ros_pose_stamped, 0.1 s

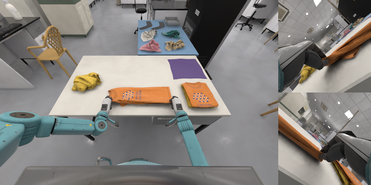R 512 -226 839, 68 1 -73, 73 1 68, 0, tips 15 36 125, 22 50 126, 6 51 126. L 509 195 839, 67 0 -74, -74 0 -67, 0, tips 16 -45 121, 16 -59 125, 3 -54 124. Base. Head 0 52. Camera 116 0 1446, 62 0 -79, 0 -100 0
right_pose: {position: {x: 0.5122, y: -0.2262, z: 0.8388}, orientation: {x: 0.656, y: 0.661, z: 0.259, w: 0.256}}
right_gripper: {position: 0.0000}
right_thumb: {thumb_x: 0.0152, thumb_y: 0.0365, thumb_z: 0.1248}
right_index: {index_x: 0.0220, index_y: 0.0499, index_z: 0.1256}
right_middle: {middle_x: 0.0060, middle_y: 0.0514, middle_z: 0.1257}
left_pose: {position: {x: 0.5089, y: 0.1946, z: 0.8393}, orientation: {x: -0.661, y: 0.658, z: -0.255, w: 0.256}}
left_gripper: {position: 0.0000}
left_thumb: {thumb_x: 0.0163, thumb_y: -0.0449, thumb_z: 0.1211}
left_index: {index_x: 0.0161, index_y: -0.0594, index_z: 0.1252}
left_middle: {middle_x: 0.0033, middle_y: -0.0544, middle_z: 0.1241}
base: {forward: 0.0000, left: 0.0000, turn_left: 0.000}
head: {pan: 0.000, tilt: 0.906}

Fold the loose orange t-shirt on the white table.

right_pose: {position: {x: 0.5031, y: -0.2263, z: 0.8381}, orientation: {x: 0.652, y: 0.658, z: 0.268, w: 0.266}}
right_thumb: {thumb_x: 0.0198, thumb_y: 0.0732, thumb_z: 0.1061}
right_index: {index_x: 0.0176, index_y: 0.0256, index_z: 0.1124}
right_middle: {middle_x: 0.0052, middle_y: 0.0389, middle_z: 0.1184}
left_pose: {position: {x: 0.5003, y: 0.1945, z: 0.8380}, orientation: {x: -0.657, y: 0.654, z: -0.266, w: 0.266}}
left_thumb: {thumb_x: 0.0197, thumb_y: -0.0680, thumb_z: 0.1091}
left_index: {index_x: 0.0198, index_y: -0.0372, index_z: 0.1158}
left_middle: {middle_x: 0.0048, middle_y: -0.0455, middle_z: 0.1195}
base: {forward: 0.0001, left: 0.0000, turn_left: 0.000}
head: {pan: -0.002, tilt: 0.906}
